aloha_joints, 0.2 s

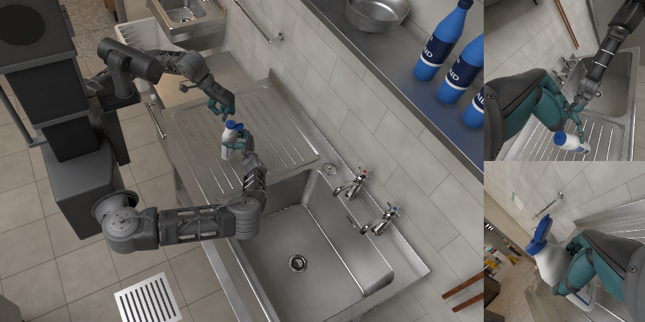R joints 88 21 -122 79 -135 -24 -60, 551 110 1063, -40 85 -34, 90 43 0, 72, tips 13 4 124, 20 91 125, 3 91 125, -13 87 122. L joints 73 43 -51 119 75 -78 26, 480 57 1264, 3 -14 -99, -71 70 -12, 0, tips 21 -44 80, 17 -48 125, 6 -44 75, -10 -40 66. Torso joints 454. Camera 51 -757 2288, 32 49 -81, 89 -46 7
[1.266, 0.743, -0.893, 2.079, 1.312, -1.363, 0.462, 0.00, 0.021, -0.044, 0.080, 0.017, -0.048, 0.125, 0.006, -0.044, 0.075, -0.010, -0.040, 0.066, 1.543, 0.362, -2.136, 1.385, -2.361, -0.420, -1.047, 0.75, 0.013, 0.004, 0.124, 0.020, 0.091, 0.125, 0.003, 0.091, 0.125, -0.013, 0.087, 0.122, 0.454]

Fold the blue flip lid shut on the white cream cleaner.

[1.245, 0.632, -0.930, 2.023, 1.306, -1.298, 0.359, 0.00, 0.021, -0.044, 0.080, 0.017, -0.049, 0.125, 0.006, -0.043, 0.075, -0.010, -0.040, 0.066, 1.536, 0.537, -2.104, 1.600, -2.358, -0.354, -1.152, 0.59, 0.018, 0.047, 0.117, 0.020, 0.065, 0.123, 0.004, 0.078, 0.123, -0.012, 0.081, 0.122, 0.455]
